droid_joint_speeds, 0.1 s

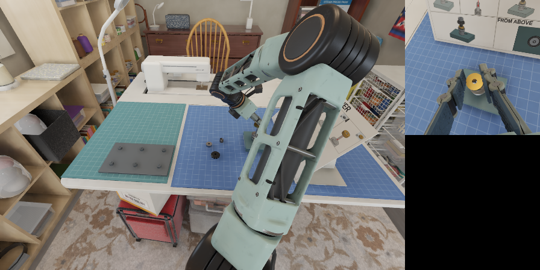R joints 78 35 50 108 -84 64 -63, 348 -484 138, -14 -68 -72, -98 20 0, 27. Torso joints 231. Base. Camera -13 84 615, 60 -45 -66, -60 -80 0

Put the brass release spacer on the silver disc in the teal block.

[0.00, 0.03, -0.03, -0.02, -0.03, -0.01, 0.00, 0.85, 0.000, 0.000, 0.000, 0.00]
